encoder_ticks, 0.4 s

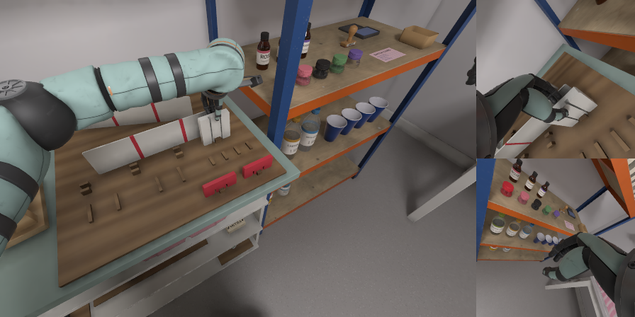R joints 124 106 -93 111 116 -88 67, 480 -401 282, 0 0 -100, 99 -17 0, 21, tips 13 22 105, 20 56 105, 6 56 105. L joints 98 32 -75 75 91 -110 130, 632 64 107, 0 0 -100, -86 -51 0, 21, tips 13 -23 105, 18 -56 105, 4 -56 105. Torso joints 211. Base. Head 0 40. Camera 164 -2 468, 65 0 -76, 0 -100 0
3455,3256,994,3310,3362,1052,2811,21,13,22,105,20,56,105,6,56,105,3159,2415,1191,2905,3086,791,3522,21,13,-23,105,18,-56,105,4,-56,105,211,0,0,2048,2048,2504

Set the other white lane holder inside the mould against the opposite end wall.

3455,3256,994,3310,3362,1052,2811,21,13,22,105,20,56,105,6,57,105,3152,2413,1188,2906,3078,797,3524,18,13,-27,105,18,-54,105,4,-54,105,211,0,0,2048,2047,2503
